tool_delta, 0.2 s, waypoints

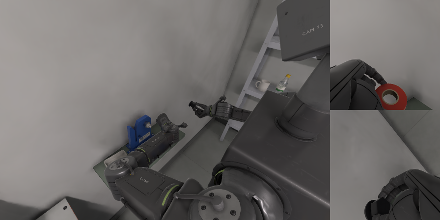R 212 518 710, -75 0 66, 22 94 26, 23, tips 12 21 104, 20 56 104, 5 57 105, -9 36 47, -18 35 43. L 48 592 643, 13 79 60, 54 45 -71, 32, tips 14 -8 105, 13 -68 106, 5 -38 53, -9 -36 47, -18 -35 43. Base. Camera 715, 5 62 78, 100 -7 0

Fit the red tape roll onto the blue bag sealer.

R500500500500500500485t501517495i499491498m500492497r500499500l500500500 L485513480508489531485t500487499i501512499m500500500r500500500l500500500 B500500500
